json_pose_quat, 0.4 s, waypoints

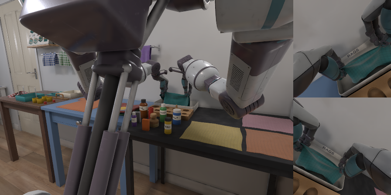R 876 102 908, 9 -1 -100, 100 -1 9, 0, tips 22 51 152, 31 68 154, 6 64 153. L 882 282 891, 9 -1 -100, -99 6 -9, 0, tips 21 -45 154, 31 -63 155, 6 -62 155. Base. Camera -241 -165 1120, 86 46 -21, 47 -88 -1
{"right": {"position": [0.876, 0.102, 0.908], "rotation": [0.034, 0.709, 0.704, 0.027], "gripper": 0.000, "thumb": [0.022, 0.051, 0.152], "index": [0.031, 0.068, 0.154], "middle": [0.006, 0.064, 0.153]}, "left": {"position": [0.882, 0.282, 0.891], "rotation": [0.027, -0.684, 0.728, -0.035], "gripper": 0.000, "thumb": [0.021, -0.045, 0.154], "index": [0.031, -0.063, 0.155], "middle": [0.006, -0.062, 0.155]}, "base": [0.000, 0.000, 0.000]}

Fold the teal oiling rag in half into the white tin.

{"right": {"position": [0.870, 0.103, 0.955], "rotation": [0.014, 0.709, 0.705, 0.004], "thumb": [0.025, 0.076, 0.141], "index": [0.029, 0.050, 0.146], "middle": [0.006, 0.059, 0.150]}, "left": {"position": [0.871, 0.281, 0.935], "rotation": [0.006, -0.686, 0.728, -0.012], "thumb": [0.024, -0.070, 0.145], "index": [0.029, -0.046, 0.148], "middle": [0.007, -0.053, 0.150]}}
